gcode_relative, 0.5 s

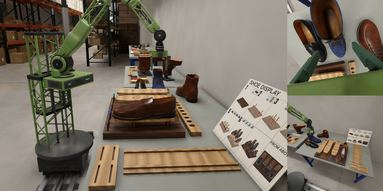R 786 248 194, 0 0 -100, 86 51 0, 100. Base. Camera 1380 -1245 467, -42 86 -29, 90 44 1

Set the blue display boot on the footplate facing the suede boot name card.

G91 G1 X-0.1 Y0.1 Z-73.8
